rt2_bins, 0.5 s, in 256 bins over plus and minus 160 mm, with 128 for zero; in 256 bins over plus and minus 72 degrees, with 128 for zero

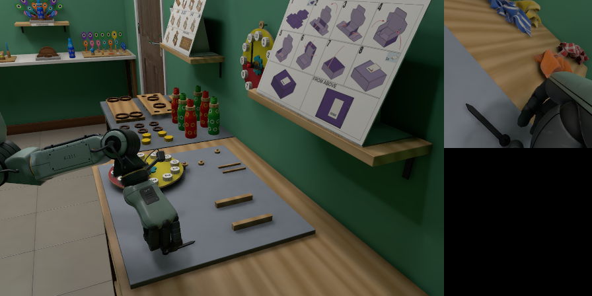R 212 -477 43, 0 0 -100, -32 -95 0, 12, tips 22 35 129, 23 78 131, 8 53 89, -14 48 79. Base. Camera -303 -932 610, 79 45 -42, 51 -86 2

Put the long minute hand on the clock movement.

0 130 128 107 128 128 128 229 128 128 128 128 128 128 128 128 128 128 128 128 128 128 128
